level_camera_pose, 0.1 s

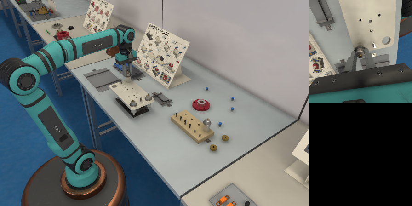R -155 705 1240, 0 100 0, -82 0 -57, 23. Base. Camera 1700, 0 59 80, 100 1 0
R461676560500600500418500443023 B500500500

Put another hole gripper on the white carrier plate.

R461678560500600500418500443014
